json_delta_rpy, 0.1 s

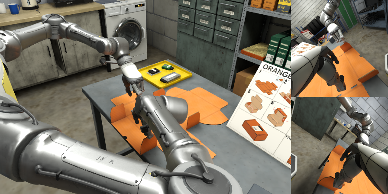R 482 -108 98, 0 24 -97, 1 97 24, 27, tips 15 20 122, 17 80 123, 7 47 80, -11 43 71. L 554 70 110, 0 -14 -99, -3 99 -14, 27, tips 15 -21 122, 17 -81 123, 7 -47 80, -11 -44 71. Base. Camera 155 -675 667, 44 71 -55, 84 -54 -3

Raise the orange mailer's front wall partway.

{"right": {"position": {"x": -0.8, "y": -0.6, "z": -0.9}}, "left": {"position": {"x": 8.9, "y": -13.0, "z": -12.3}, "rotation": {"roll": 1.9, "pitch": 0.1, "yaw": 0.2}}}
